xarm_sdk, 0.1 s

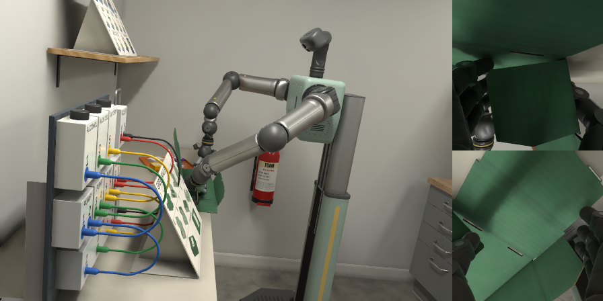R 492 -158 895, 1 0 -100, -70 -71 -1, 116, tips 0 -67 145, 23 66 147, 0 66 147, -23 66 146. L 555 84 885, 16 -82 -54, 98 19 0, 74, tips 0 47 145, 23 -46 146, 0 -45 147, -23 -45 147. Base. Camera 578 1816 1451, -9 -97 -21, -99 6 13
right.set_servo_cartesian([491.6, -157.5, 895.1, -179.6, -0.1, -44.4])
right.set_gripper_position(779)
right.move_thumb(0.0, -67.4, 144.8)
right.move_index(23.0, 65.9, 146.9)
right.move_middle(0.0, 65.9, 146.8)
right.move_ring(-23.0, 66.2, 146.2)
left.set_servo_cartesian([555.3, 83.5, 885.0, -179.5, 57.1, 101.4])
left.set_gripper_position(501)
left.move_thumb(0.0, 47.4, 145.0)
left.move_index(23.0, -45.9, 145.7)
left.move_middle(0.0, -44.6, 146.5)
left.move_ring(-23.0, -44.7, 146.7)
base.move(0.0, 0.0, 0.0)

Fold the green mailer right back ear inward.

right.set_servo_cartesian([492.0, -155.5, 894.4, -179.7, -0.1, -44.1])
right.set_gripper_position(781)
right.move_thumb(0.0, -67.7, 144.7)
right.move_index(23.0, 66.2, 146.8)
right.move_middle(0.0, 66.3, 146.7)
right.move_ring(-23.0, 66.5, 146.3)
left.set_servo_cartesian([552.5, 87.8, 872.8, -180.7, 56.2, 100.5])
left.set_gripper_position(493)
left.move_thumb(0.0, 45.7, 145.1)
left.move_index(23.0, -44.4, 146.4)
left.move_middle(0.0, -45.0, 146.5)
left.move_ring(-23.0, -45.2, 146.6)
base.move(0.0, -0.1, 0.0)
